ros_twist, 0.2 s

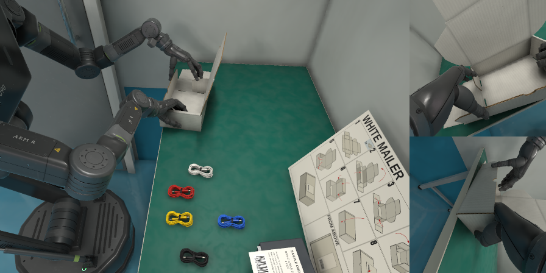R 516 79 823, 57 -14 -81, 33 94 6, 4, tips 9 38 122, 20 55 123, 4 57 123, -13 59 120, -27 60 109. L 551 295 876, 6 -21 -98, -98 18 -10, 96, tips 11 6 125, 21 -106 124, 7 -121 120, -13 -107 121, -28 -104 102. Base. Camera 487 -681 1533, 12 69 -71, 99 -13 4

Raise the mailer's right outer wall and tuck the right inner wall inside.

right_twist: {linear: {x: 0.007, y: 0.001, z: -0.012}, angular: {x: 0.00, y: 0.00, z: 0.00}}
right_gripper: {position: 0.000}
right_thumb: {thumb_x: -0.001, thumb_y: -0.032, thumb_z: 0.021}
right_index: {index_x: 0.000, index_y: 0.015, index_z: 0.009}
right_middle: {middle_x: -0.004, middle_y: 0.005, middle_z: 0.006}
right_ring: {ring_x: -0.001, ring_y: 0.008, ring_z: 0.007}
right_little: {little_x: 0.000, little_y: 0.000, little_z: 0.000}
left_twist: {linear: {x: 0.002, y: 0.001, z: -0.002}, angular: {x: 0.00, y: 0.00, z: 0.00}}
left_gripper: {position: 0.089}
left_thumb: {thumb_x: 0.000, thumb_y: 0.000, thumb_z: 0.000}
left_index: {index_x: 0.000, index_y: 0.000, index_z: 0.000}
left_middle: {middle_x: 0.000, middle_y: 0.000, middle_z: 0.000}
left_ring: {ring_x: 0.000, ring_y: 0.000, ring_z: 0.000}
left_little: {little_x: 0.000, little_y: 0.000, little_z: 0.000}
cmd_vel: {linear: {x: 0.000, y: 0.000}, angular: {z: 0.00}}
